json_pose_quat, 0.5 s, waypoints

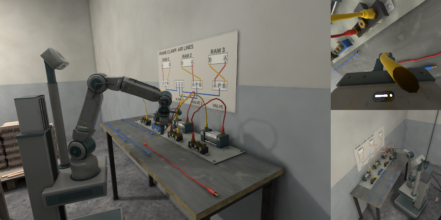R 514 -51 86, -3 37 -93, -22 -91 -36, 14. Base. Camera 242 -1088 429, 27 94 -20, 96 -29 -4
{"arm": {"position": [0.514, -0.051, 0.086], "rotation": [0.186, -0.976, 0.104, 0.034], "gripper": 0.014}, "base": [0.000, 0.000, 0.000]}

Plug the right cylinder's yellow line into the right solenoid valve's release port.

{"arm": {"position": [0.584, -0.163, 0.108], "rotation": [0.132, -0.971, -0.060, -0.188], "gripper": 0.000}}
